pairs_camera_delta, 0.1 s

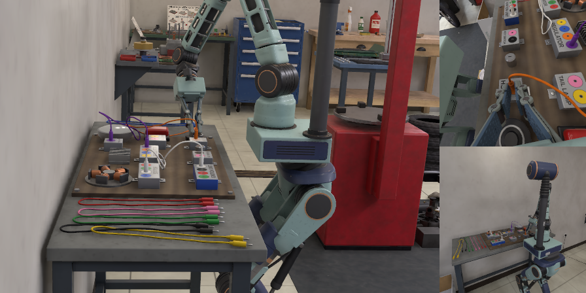R -79 -56 2070, 14 88 -45, -96 1 -28, 11. Base. Camera 548, 5 -97 -25

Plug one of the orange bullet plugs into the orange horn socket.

position x=+0 y=+7 z=+2 rotation rx=+0.6 ry=+0.0 rz=+0.1 grip=-11 | base forward=+0 left=+0 turn_left=+0.0
